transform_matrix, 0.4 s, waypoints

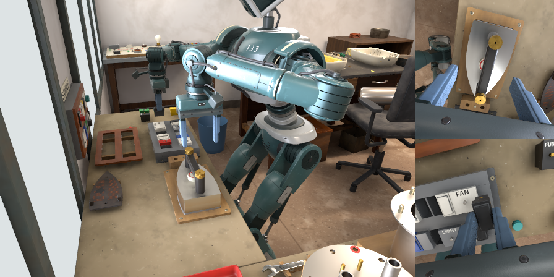R 394 -213 111, 2 -1 -100, -10 -100 1, 23. L 399 297 195, 0 0 -100, 99 -11 0, 75. Base. Camera 649 979 560, -33 -83 -45, -93 37 0
right matrix: 0.995 -0.095 0.017 0.394 -0.095 -0.995 -0.007 -0.213 0.018 0.006 -1.000 0.111; gripper: 0.023
left matrix: 0.113 0.994 0.002 0.399 0.994 -0.113 0.004 0.297 0.004 0.001 -1.000 0.195; gripper: 0.075
base: 0.000 0.000 0.000

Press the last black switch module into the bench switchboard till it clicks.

right matrix: 0.995 -0.100 0.017 0.409 -0.100 -0.995 -0.003 -0.134 0.017 0.001 -1.000 0.102; gripper: 0.015
left matrix: 0.113 0.994 0.001 0.400 0.994 -0.113 0.003 0.296 0.003 0.001 -1.000 0.195
